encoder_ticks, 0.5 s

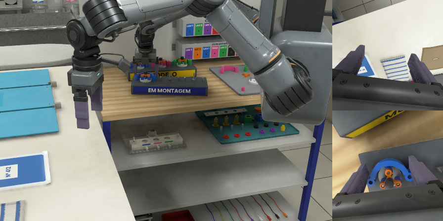R joints -60 145 22 68 -56 27 21, 587 -529 76, 4 -25 -97, -99 -15 0, 87. L joints 138 -6 126 78 74 53 -153, 529 414 306, 0 0 -100, 0 100 0, 94. Torso joints 380. Base. Camera 190 1344 770, 14 -90 -42, -99 -17 2
1360,3699,2299,2818,1405,2350,2282,87,3622,1977,3483,2936,2892,2646,302,94,380,0,0,2048

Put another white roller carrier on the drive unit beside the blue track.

1487,3651,2265,2907,1357,2355,2244,66,3622,1975,3481,2940,2892,2645,300,94,380,0,0,2048
